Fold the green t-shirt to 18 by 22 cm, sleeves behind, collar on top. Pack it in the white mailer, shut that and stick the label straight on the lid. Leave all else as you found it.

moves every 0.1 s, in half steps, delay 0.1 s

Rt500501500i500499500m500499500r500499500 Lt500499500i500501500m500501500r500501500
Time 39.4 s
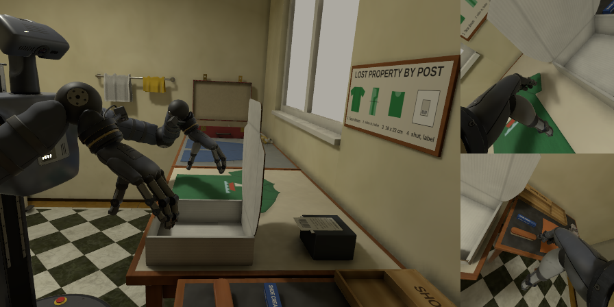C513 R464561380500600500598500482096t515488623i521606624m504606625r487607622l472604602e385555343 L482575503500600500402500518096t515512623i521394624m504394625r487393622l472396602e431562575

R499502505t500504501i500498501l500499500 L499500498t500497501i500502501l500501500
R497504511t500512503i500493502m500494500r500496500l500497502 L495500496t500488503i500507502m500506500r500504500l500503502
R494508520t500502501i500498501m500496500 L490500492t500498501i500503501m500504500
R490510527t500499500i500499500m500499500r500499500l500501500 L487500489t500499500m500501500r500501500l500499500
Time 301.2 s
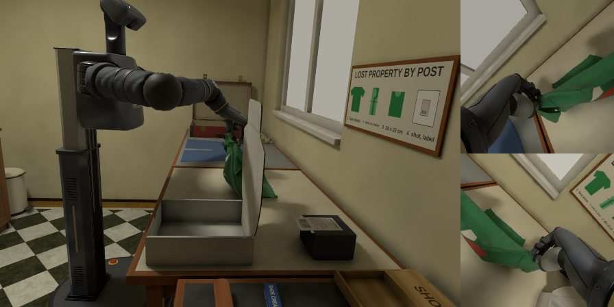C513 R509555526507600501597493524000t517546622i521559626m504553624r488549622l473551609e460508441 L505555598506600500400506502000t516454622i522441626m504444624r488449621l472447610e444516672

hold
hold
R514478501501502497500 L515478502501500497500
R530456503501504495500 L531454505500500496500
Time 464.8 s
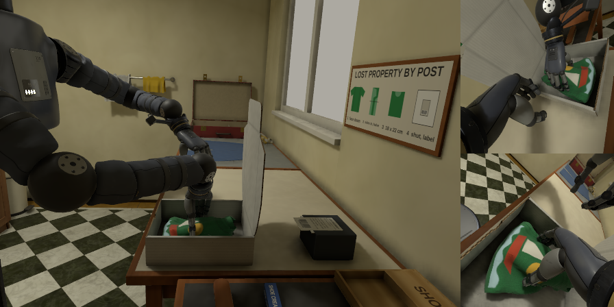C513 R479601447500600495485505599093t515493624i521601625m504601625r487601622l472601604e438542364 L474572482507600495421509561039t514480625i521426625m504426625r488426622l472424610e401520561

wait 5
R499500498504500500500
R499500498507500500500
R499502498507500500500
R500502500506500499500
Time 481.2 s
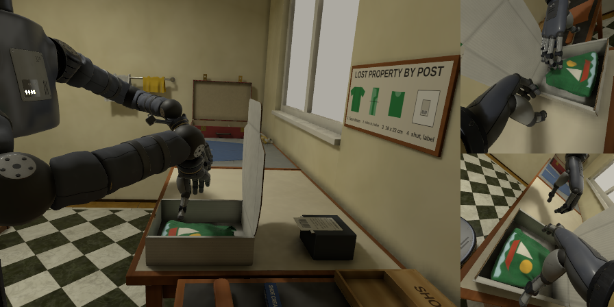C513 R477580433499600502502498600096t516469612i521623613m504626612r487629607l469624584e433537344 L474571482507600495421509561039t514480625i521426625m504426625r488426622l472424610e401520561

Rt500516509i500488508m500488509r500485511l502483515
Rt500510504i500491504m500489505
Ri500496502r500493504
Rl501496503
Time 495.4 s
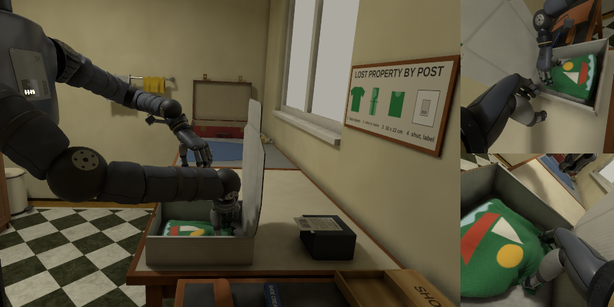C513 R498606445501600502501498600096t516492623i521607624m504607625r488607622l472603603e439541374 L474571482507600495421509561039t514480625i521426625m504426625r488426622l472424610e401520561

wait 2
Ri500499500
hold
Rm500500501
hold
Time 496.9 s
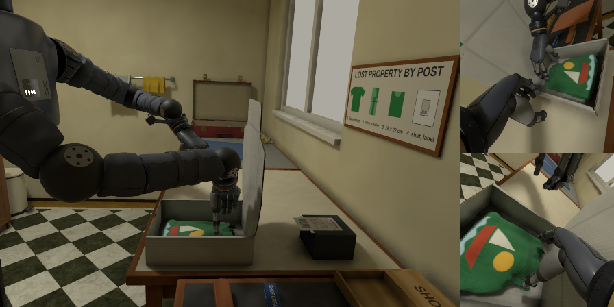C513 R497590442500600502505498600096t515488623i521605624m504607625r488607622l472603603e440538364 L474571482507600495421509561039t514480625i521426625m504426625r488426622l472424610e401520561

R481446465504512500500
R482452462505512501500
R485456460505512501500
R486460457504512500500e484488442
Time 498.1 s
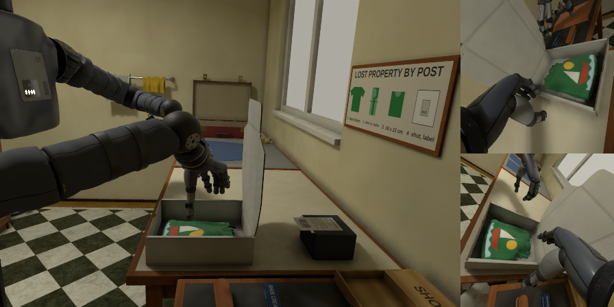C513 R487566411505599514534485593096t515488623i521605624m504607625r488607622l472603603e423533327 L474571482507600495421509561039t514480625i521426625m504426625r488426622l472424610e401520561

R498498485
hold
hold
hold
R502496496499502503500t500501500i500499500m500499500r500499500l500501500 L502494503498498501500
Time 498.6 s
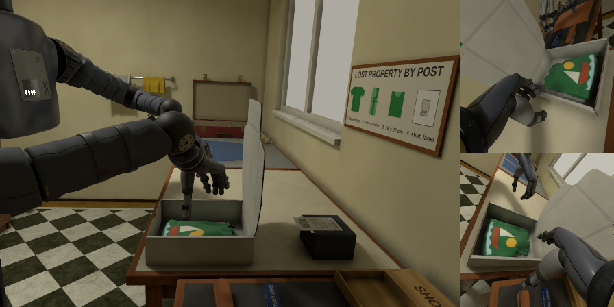C513 R487566410505599515536484592096t515488623i521605624m504607625r488607622l472603603e421533326 L474571482507600495421509561039t514480625i521426625m504426625r488426622l472424610e401520561

R504490488501506506500t500502501i500498501m500497501r500497500l500499500 L507490508495496503500t501501500i500499500m500499500r500499500l501499500
R505484481503512510500m500497500r500498500 L513484513492494507500
R507482477504516511500t500503501i500499500m500496500r500497500l500499501 L516478518489490509500t500502500m500499500r500499500l500499500
R511478472505518516500t500507502m501500500l500499501 L520474521487488510500
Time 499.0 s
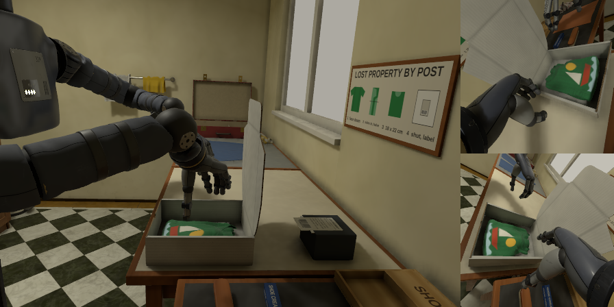C513 R488564407502599516541485590096t516489623i521603625m504604625r488604622l472602603e421532325 L476569484505600492419509559040t515480625i521425625m504425625r488425622l473423610e401519562

R514476468506520517500t499504501i500497500m500497500r500498500l500500501 L521470523486488511500i500499500m500499500r500499500l500499500
R515474467508520516500t500507501i500497501r500497500l500497502 L524470525486488511500
R515474470508520516500t500515502i500492502m500495500r500495500l500496502 L523472523485488509500t500501500i500499500m500499500r500499500l500498500
R516476472508520516500t500501500i500498500m500499500 L522472522485488509500
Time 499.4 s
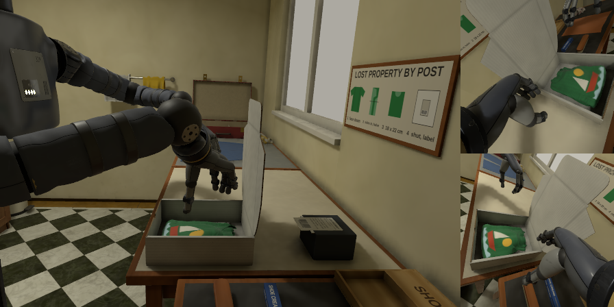C513 R490559401493597521555486582089t515496625i521600626m504601625r488602622l472601604e421529322 L480563488498598481414508550042t515482625i521425625m504424625r487424622l473422610e401516563

R515476475508520516500t500504500i500496500m500497500r500495500l500497502 L522470522485488509500t500501500i500499500m500499500r500499500
R516476476508520516500t500494498i500503498m500497500r500498500l499500500 L522472522486488511500
R518476480509520515500t500498499i500499499m500495500r500496500l500497501 L524474521486488511500t500501500i500499500m500499500r500499500l500499500
R519478481509518515500t500499499i500498499m500495500l500498501 L525474518485488509500t500501500i500499500r500499500
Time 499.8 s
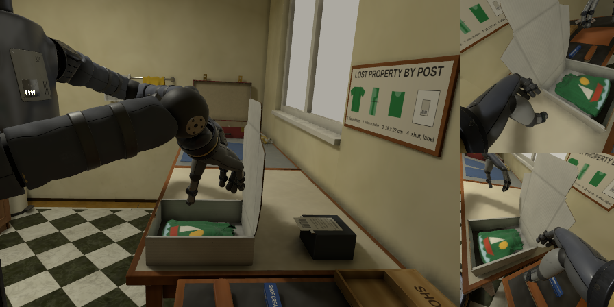C513 R493553396484595529568489572079t515502626i521595626m504597625r488596622l472596606e421527321 L485557493493595470409506541044t515483625i521424625m504423625r487423622l472421610e401514563

R517480482509518515500t500503500i500498500m500499500r500496500l500497501 L522474517484488508500t500502500i500499500m500499500r500499500
R518478487511518514500t500515500i500493501m500496500r500497500 L522474517484488508500r500499500
R517478490511518514500t500503500i500495500m500495500r500496500l500498501 L522474517485488509500i500499500m500499500r500499500l500499500
R518478491511518514500t499500500i500498500m500499500 L524474516484488508500
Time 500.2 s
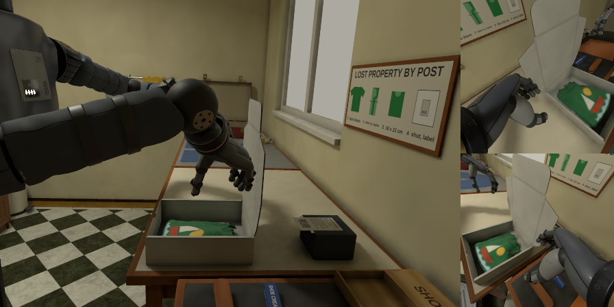C513 R498548392478589540580493560068t515508625i521590626m504592625r488591622l472592608e422525321 L491550496489589456405504531047t515484625i521423625m504422625r487422622l472420610e403514563

R520478490513520513500t500507500i500495500m500496500r500497500l500497501 L524474516484488508500i500499500m500499500r500499500
R520476490514520512500t500501499i500498500l500498501 L522472517483488506500
R521476492514520512500t500505500i500496500m500497500r500497500l500497500 L522470517483488506500t500501500i500499500m500499500r500499500l500499500
R522476494515520510500t500497500i500499500m500497500 L519474516481486504500
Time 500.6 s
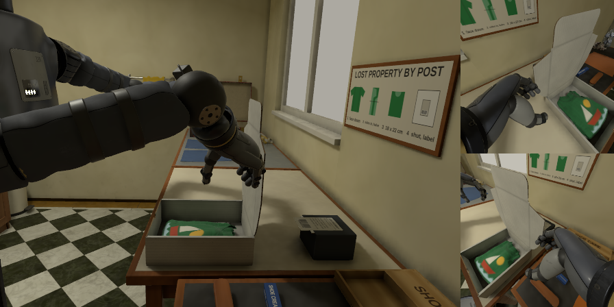C513 R501543391476583550588496548061t515511625i521586626m504588625r488588622l472589609e422525321 L495545499489583446403502523048t515484625i521422625m504421625r487421622l472419610e404514562

R525478494515522510500t500506500i500497500m500498500r500497500l500498500 L521474515481486504500t500501500i500499500m500499500r500499500
R525482494515522510500t500500499i500499500m500497500l500499500 L523476514481486504500
R526482496516520507500t500506500i500497500r499497500l500498500e502496499 L523476512483486503500t500501500i500499500r500499500l500499499
R528486497516520507500t500499500m500497500l500498500 L524482509483484503500
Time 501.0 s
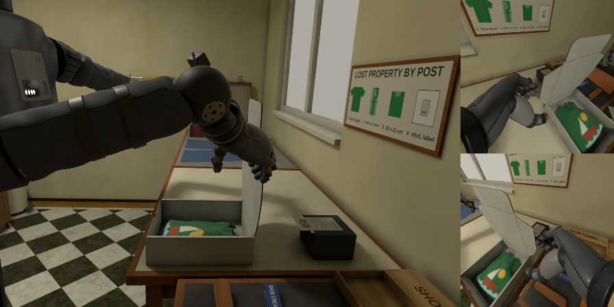C513 R507538390479575563594498533057t515513625i521584626m504585625r488585622l472587609e423525321 L500539502492574433401501513050t515485625i521421625m504421625r487420622l472419610e404514562

R529488499516522507500t500507500i500497500r500497500l500498500 L525486506482484501500l500499500
R531492505516522507500t500499500m500497500 L528492504484484500500
R532494511515522505500t500504500i500498500m500499500l500498500 L531494498485484502500e509500495
R532496525513520502500t500497500i501500500m500498500l500499500 L532496483487484501500
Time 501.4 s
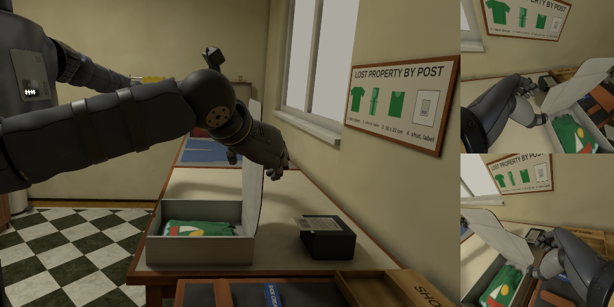C513 R513535390486565575598500518050t515516625i520581626m504582625r488582622l473584609e424525322 L506535503500565424400500501051t515486625i521420625m504420625r487420622l472417609e405515561

R530500538512518500500m500499500 L530498472490484499500
R524500537509514499500 L524500474492488498500
R517500527504510500500 L516500481495492499500
R507500515 L507500489497494499500
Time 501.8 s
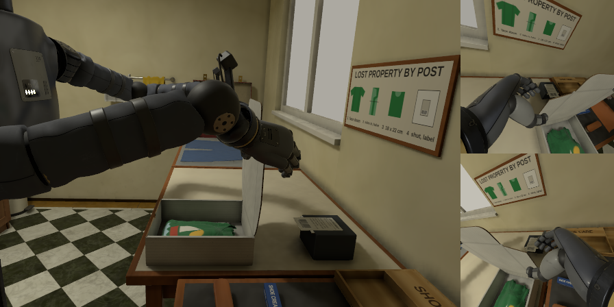C513 R520535397496558581600500505052t515514625i521581626m504581625r488581622l473583609e426527326 L513534498508558419401500490051t515486625i521420625m504420625r487420622l472417609e408516559

hold
hold
hold
hold
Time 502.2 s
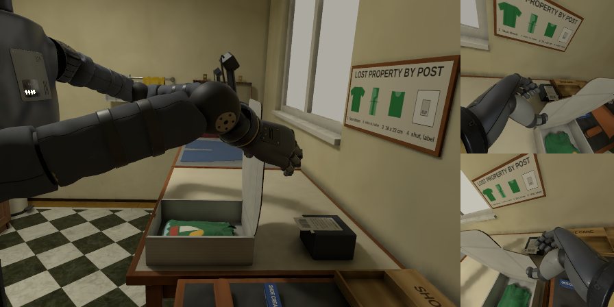C513 R521534399498558581600500503052t515513625i521581626m504581625r488581622l473583609e427528327 L514534497511557419401500487051t515486625i521420625m504420625r487420622l472417609e409516559

hold
L501500502
L500500504
hold
hold
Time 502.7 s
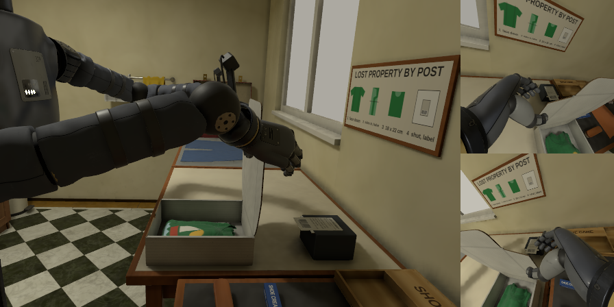C513 R521535399498558581600500503052t515513625i521581626m504581625r488581622l473583609e427528327 L514534497511557419401500487051t515486625i521420625m504420625r487420622l472417609e409516559

hold
R501502502t500503500i500498500m500499500r500499500l500499500 L500502496
R500504504t500508499i499496499m500498499r500497500l500498500 L502506492t501499500m500501500r500501500l500502500
R499506510503500501500t500502500i500499500m500499500 L502508487t501494500i500503500m500502500
R499510514t500506500i500497500m500497500r500496500l500497500 L501510483t500497500m500503500r500503500l500502500
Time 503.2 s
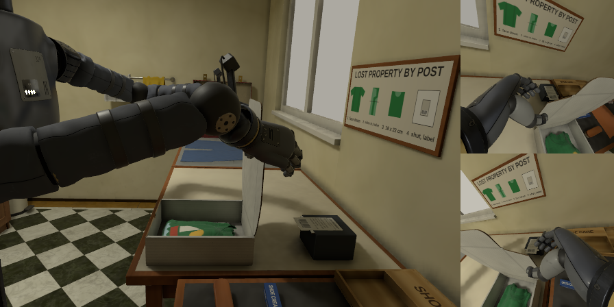C513 R521535399498558581600500503048t515516624i521579625m504580625r488580622l473582609e427528327 L514535497510557419401500487051t515486625i521420625m504421625r487420622l472418609e409517558

R499512517t500499500i500499500m500500501 L502512480t500497500i500502500m500502500r500503500l500502500
R500512519t500505500i500496500m500499500r500496500l500496500 L501514478t500493499i500504500m500503500r500504500l500504500
R498514520t499500500m500497500 L502516476t500499500i500501500m500501500
R498516520t500502500m500498500r500496500l500495500 L503516477t500495499i500503499m500502499r500505500l500506500
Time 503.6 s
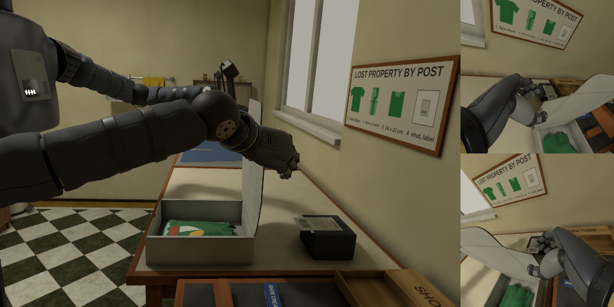C513 R521538403498557582600500503041t515521624i521576625m504578625r488575622l472578609e428530329 L515538492510557419401500487040t515479624i521425625m504424625r487424622l472422609e411518557

R499516522t500507499i500496500m500497500r500496500 L503514477t500499500i500503500m500504500l500502500
R499514522t500504500i500495500m500495500r500495500l500495500 L501514478i500501500m500501500r500504500l500504500
R500512519t500503500i500495500m500495500l500496500 L502514480t500494499i500503500m500501500r500503500
R499510517t500502501i500495500m500495500r500496500l500496500 L501512483t500497500i500504500m500505500r500504500l500505500
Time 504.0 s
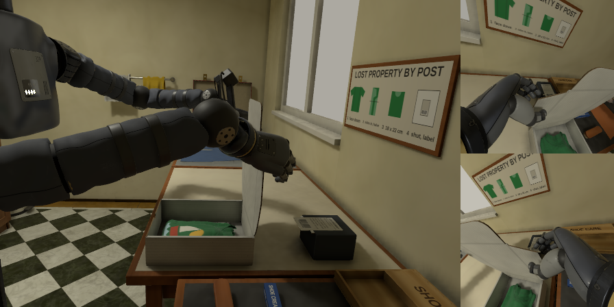C513 R521541407498557582600501503033t515525624i521571625m504574625r488571622l472573609e428531331 L515541488510557419401500487036t515478624i521427625m504427625r487428622l472426609e412520555

R499510514t500502500m500495500r500498500 L502508487t500497500m500505500
R499506510t500503500m500499500 L501504490i500504500m500505500
Rt500501500m500498500 L500502496i500500501m501500500
R500500500 Lt500495499i500502500m500501500
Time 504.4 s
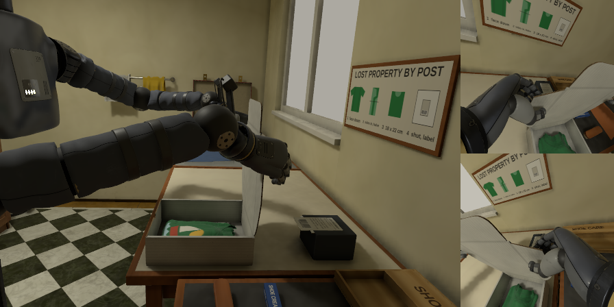C513 R521543411498557582600500503025t515527624i521567625m504568625r488568622l472569609e429533333 L516543485510557419401500487027t515474624i521431625m504432625r487432622l472431609e413521554

Rt500499500m500498500 Lt500499500i500501500
Rt500501500i500498500m500497500r500498500l500498500 Lt500495499i500504499m500503499r500502500l501502500
Rt500505499m500499500 Lt500502501i500501500m501500500
Rt500502500m500498500 Lt500497500i500503500m500501500r500502500
Lt500501501i500501501m500502501
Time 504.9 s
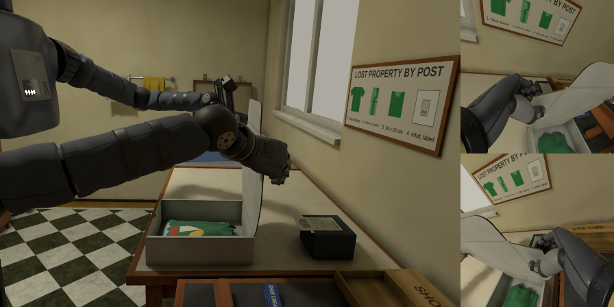C513 R521543411498557582600500503020t515530624i521565625m504566625r488566622l472568609e429533333 L515543485510557419401500487023t515471624i521434625m505433625r487434622l473432609e413521554

Lt500497500i500502500m500501500
Rt500499500 Lt500501500i500501500m500501500
Rt500504500i500496500m500496500r500495500l500496500 Lt500497500i500505500m500504500r500504500l500504500
Ri500495500m500495500l500495500 Lt500497500i500505500m500505500r500505500l500505500
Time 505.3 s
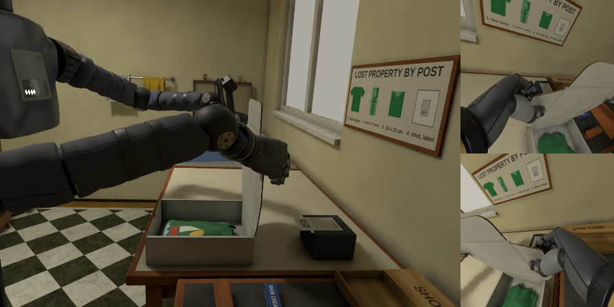C513 R521543411498557582600500503020t515529624i521564625m504565625r488565622l472567609e429533333 L515543485511557419401500487019t515470624i521436625m504435625r487435622l473433609e413521554

Rt500505500i500495500m500495500r500494500l500495500 Li500506500m500505500r500505500l500505500
Rt500504500i500495500m500495500r500494500l500495500 L500500500t499497500i500506500m500505500r500505500l500505500
Rt500504500i500495500m500495500r500494500l500495500 Lt499497500i500506500m500505500r500505500l500505500
Rt500504500i500494500m500495500r500494500l500495500 Lt500497500i500506500m500505500r500506500l500506500
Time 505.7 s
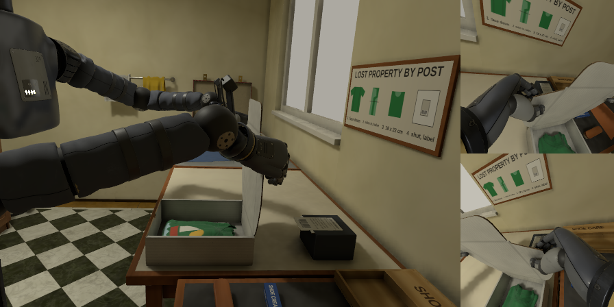C513 R521543411498557582600500503006t515536624i521557626m504557626r488557622l472559609e429533333 L515543485511557419401500487007t515465624i521444626m504442625r487443622l473441610e413521554

Rt500505500i500494500m500495500r500494500l500495500 Lt500496500i500505499m500505500r500506500l500506500
Rt500505500i500495500m500495500l500495500 Lt500496500m500505500r500505500l500505500
Rt500503499i500498499m500499499r500498499l501494500 Lt500499500m500500499r500505500l500505500
Rt501509497i499496498m500499499r500497499 Lt501494498i500504499m500500499r500502499l500504500
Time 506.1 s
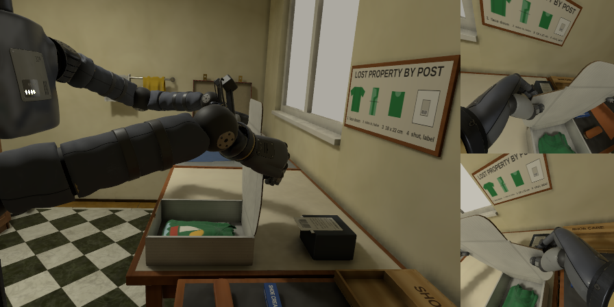C513 R521543410498557582600500503000t515537625i521553626m504553626r488553623l472554609e429532333 L515543485511557419401500487001t515464625i521448625m504447626r487448622l472447610e413521554

Rt501514494i499494497m500498498r500497498 Lt501489496i499507498m500501499r501503499
Rt501516494i500495497m500497498l500499500 Lt502485494i499507497m500503499r501503499
Ri500496497 Lt501487495i499507497m500502499r501503499
Rm500498499 Lt501486495i500508497m500502499r500504498l500501500
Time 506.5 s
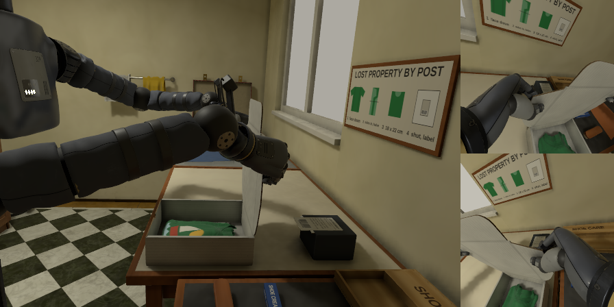C513 R521543411498557582600500503000t515538624i521551626m504552625r487552622l473550609e429533333 L515543485510557419401500487000t515462624i521449625m504448624r487448623l472450610e413521554

Rt501514495i499495497
hold
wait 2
R500500500500502500500
hold
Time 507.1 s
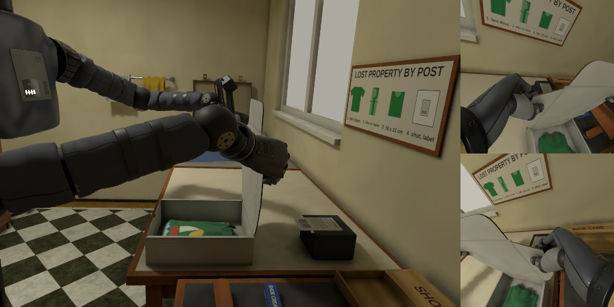C513 R521543411498557582600500503000t515539624i520552625m504553625r487553622l472550609e429533333 L515543485511557419401500487000t515462624i522449625m504448624r487449622l472451610e413521554

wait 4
L499498498
hold
hold
hold
R497500499500504500500 L498498501500498500500
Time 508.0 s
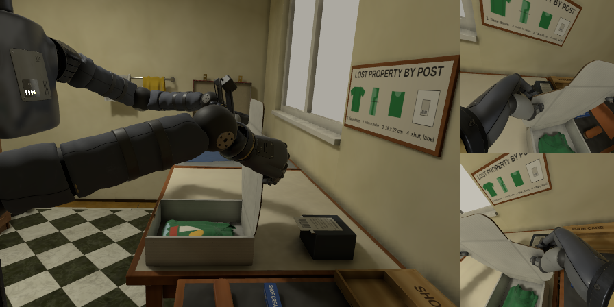C513 R521543411498557582600500502000t515539624i520552625m504553625r487553622l472550609e428533333 L515543484511557419401500487000t515462624i522449625m504448624r487449622l472451610e413521554

R496500500500508500500 L497498499500492500500
R493500500500512500500 L496500500501486502500
R490502499500516500500 L493500500499484503500
R488502500500520500500e486502488 L490500499500480500500e488492512
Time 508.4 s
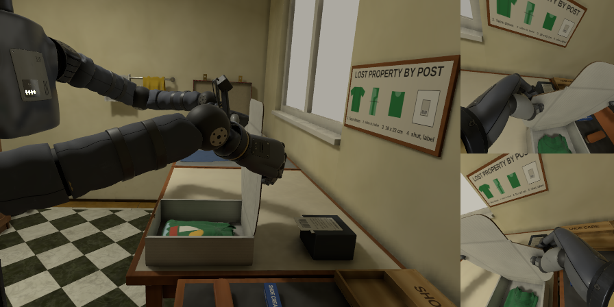C513 R520543411506557582600500493000t515539624i520552625m504553625r487553622l472550609e426533331 L515543484517558420402499479000t515463624i522450625m504448624r487448622l472451610e412520555

R488502500501522502500 L490500499500478500500
R488502500501522502500 L489498497500476500500i498507497r502506498
R489502502500524500500 L489500497498476501500
R490502503500524500500 L491500496498476501500
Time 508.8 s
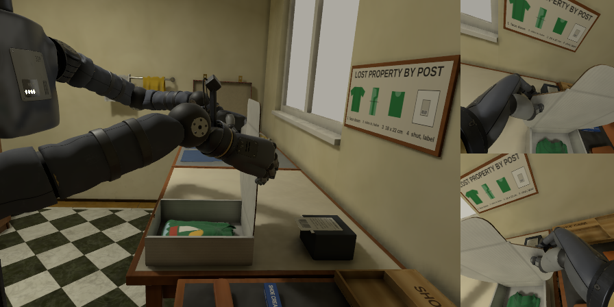C513 R519543410517557580598500479000t515539624i520552625m504553625r487555622l472550609e424535330 L513543484529558424406500465000t514463624i521450625m504448624r487447623l472451610e409521557

R489502504501524502500 L490500495500476500500
R489502504501524502500 L490500492500476500500
R487502506501524502500t502513495i500495498m500496498r502493497l500499499 L490500492498476501500t503486495i500506498r501508496
R488502507501524502500 L489500490498476501500
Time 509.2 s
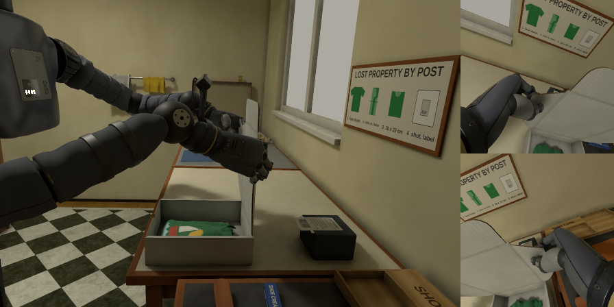C513 R517543411533557575592499460000t514539624i521551625m504554625r487556623l472551609e420542333 L511543484544558431415500447000t514463624i520450625m504447625r487445624l472451610e407528554

R487502510501524502500 L489500490498476501500
R488502512501524502500 L490500487498476501500
R488502512501524502500 L491500485499476503500e513524476
R489502513501522502500 L492502486499478503500t505487496i499505498r502511495e516518476
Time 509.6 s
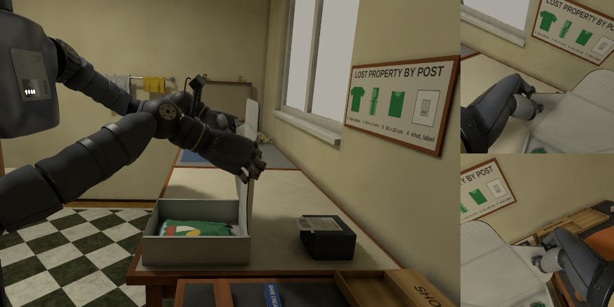C513 R515543411546557568583499444000t514539624i521552625m504554625r488556623l472550609e419548340 L510543483555558440426500432000t513463624i521450625m504447625r487444624l472451610e408533550

R492502514501518502500 L493502485498482501500
R492502514503512501500 L496502486498486501500
R493502511503508501500e504506514 L497502488498490501500
hold
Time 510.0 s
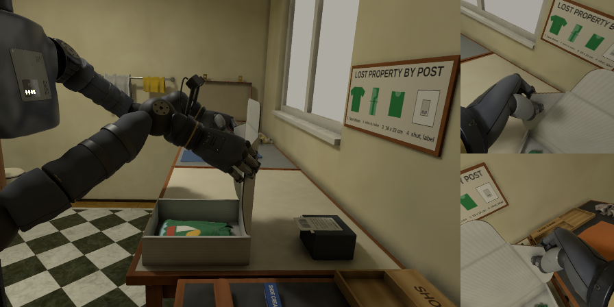C513 R514543412553557563577499436000t514539624i521552625m504554625r488556623l472549608e419550344 L509543483562558446434500425000t514462624i520450625m504447625r488445623l472451610e409536547

L498502489
R499502510501500502500t502511496m501495497l502501501
hold
hold
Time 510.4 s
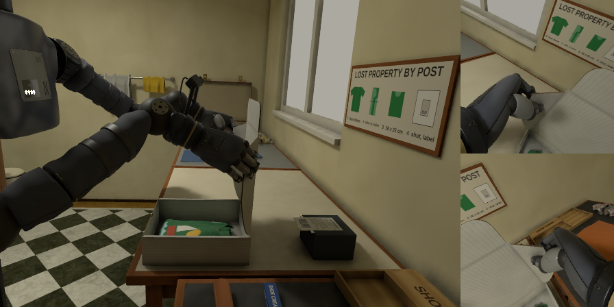C513 R514543412554558561575499434000t515539624i521552625m504554625r488556623l472549609e420550344 L509543482562557447435500424000t514462624i520450625m504447625r488445623l472451610e410537546

hold
R499502510503500501500 L499502491498500501500
R497502511503502501500 L501502490498498501500
R497502514503504501500 L500502488498496501500
R496502516503504501500 L499502487499494503500
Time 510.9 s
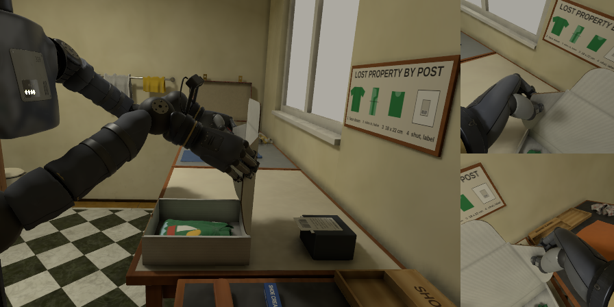C513 R514543412555558561574500433000t515539624i521552625m504554625r488556623l472549609e420551345 L508543482563557448436500423000t514462624i520449625m504447625r488446623l472451610e410537546

R494502518504506500500 L497504483499492503500
R494502518504508500500 L497502483498490501500
R494502518503510501500 L494502483498490501500i500508497m500503499r501506496
R494502518503510501500 L494502483498490501500
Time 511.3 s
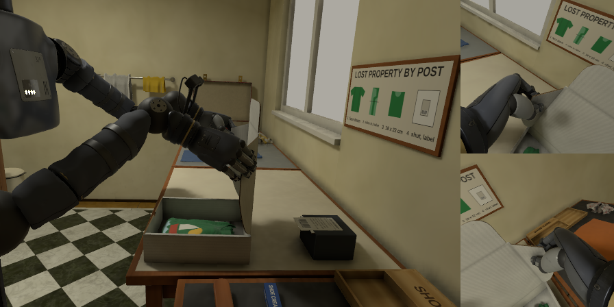C513 R513543413558557558570500429000t515539624i521552625m504554625r488556623l472549609e420552348 L508543481566557452441500419000t515461624i520448626m504447624r488448622l472451610e412539543

R492502519503512501500 L497504483498490501500
R492504519503512501500 L496504481501490502500i499510496r500502499
R494504518503512501500 L496504481501488502500
R494502518503512501500t503511497m500494498r501492496l503501500 L496502481498488501500i499510496r500500499
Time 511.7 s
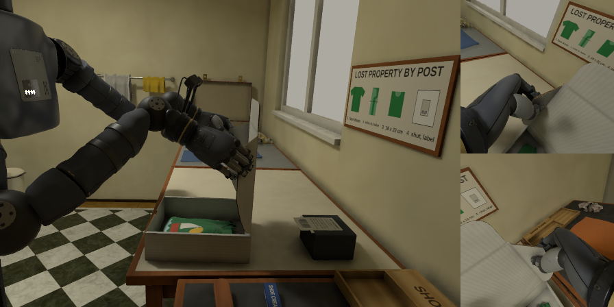C513 R512543415564557552563500422000t515539624i521552625m504554625r488556623l472549609e421554354 L507543480571557458449500414000t516461624i521447626m504448624r488450620l472451610e414542538

R495502519503510501500 L496502481498490501500e518504475
R495502519500510500500 L496502481501490502500
R495502519500510500500 L498502480501490502500t501490496i500511496r499497502
R497502518503510501500t502510496m500494497r500494497l503503501 L499502482499492503500
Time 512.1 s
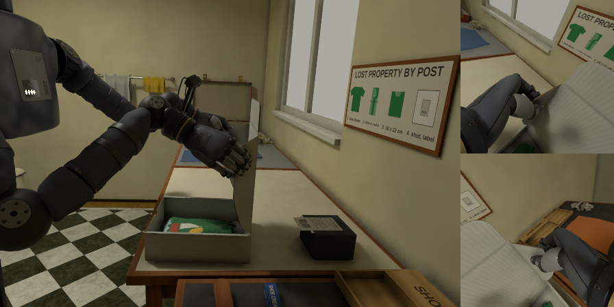C513 R511543416569557545554500416000t516540624i521553625m504554625r488555622l472548608e422556361 L506543478575557467459500409000t516460624i520446626m504447625r488450619l472451610e418544531

R497502518503508501500 L499502482499494503500
R497502518500506500500 L499502482501494502500
R499502517500504500500t501509497i499492497r501496498l501502500 L499504482501496502500
R499502514501504502500 L499504482501498502500t500490497r500501500
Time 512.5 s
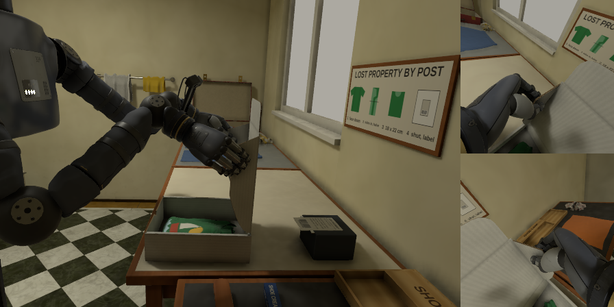C513 R510543418572557540548500412000t516540624i521554626m504553624r487552620l474551609e423556365 L506543476577557472466500406000t517461623i521445627m504448625r487447621l472451610e420545527

R498502513501502502500m501496498r501499500l499501500 L500504484
Re506496506 L501504486499500503500
Lt499491497r500501500
hold
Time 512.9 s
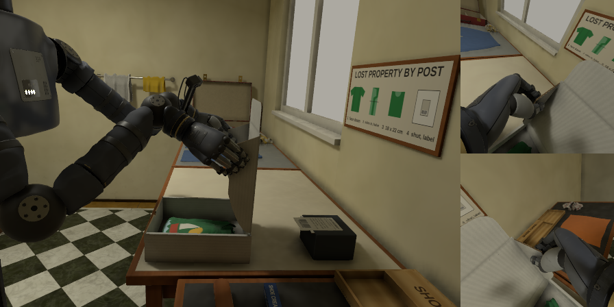C513 R510543419573557538546501411000t516540624i520554626m504553624r488551620l473551609e423556366 L506543475578557474469500405000t517460624i521445627m504447625r487448621l472451610e420545526

R501502509
hold
Lt498491496i499513495r500501500
Ri500491496r499501501
Rt500508497i500492497m500497499 Lt498493497i499511496
R499502510498496501500t500503499i500497499m500499500r500501500 L499504487501508502500t499497499i500505498m500501499
